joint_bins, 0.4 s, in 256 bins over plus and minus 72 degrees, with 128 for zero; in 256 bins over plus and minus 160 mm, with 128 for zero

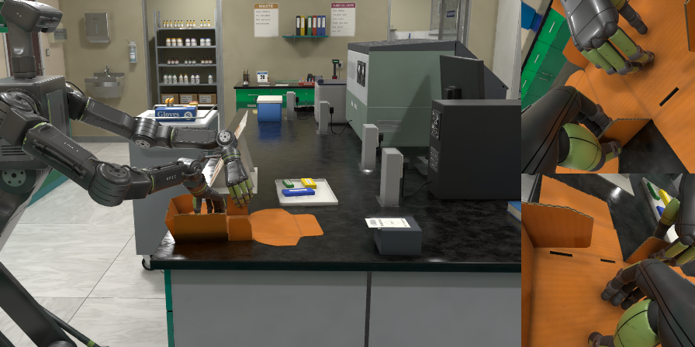R joints 56 19 -74 78 60 -50 -3, 522 20 17, 0 0 -100, 54 84 0, 41, tips 15 16 124, 21 72 125, 4 74 125, -12 76 122, -27 78 109. L joints 60 15 -48 42 81 -68 -91, 635 116 46, 29 0 -96, 7 100 2, 1, tips 15 -38 125, 21 -56 126, 4 -54 126, -12 -51 121, -28 -53 110. Torso joints 441. Base. Camera 568 -1660 600, 8 97 -25, 100 -8 -1

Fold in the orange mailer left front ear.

128 128 128 128 128 128 128 70 128 128 128 128 128 128 128 128 128 128 128 128 128 128 128 120 138 127 156 123 133 140 0 129 119 124 128 131 126 128 130 126 128 130 129 128 130 128 128 128 128 128
